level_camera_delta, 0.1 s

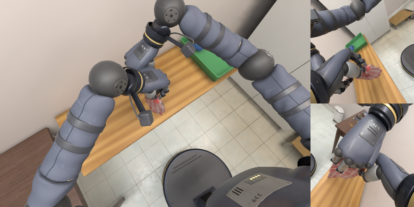R -44 465 260, 1 100 0, -82 0 -57, 0, tips 17 43 122, 24 58 125, 7 57 124, -10 43 56, -22 42 51. L 1 465 197, 0 100 0, -82 0 -57, 0, tips 15 -43 123, 24 -54 124, 5 -54 124, -10 -43 56, -22 -42 51. Base. Camera 751, -1 94 34, 100 1 0

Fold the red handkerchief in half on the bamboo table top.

R499500500500500500500t502519491i497487494m499488494r500500501l501499500 L500500500500500500500t501492497i499504498m500504498r500500500l501501500 B500500500
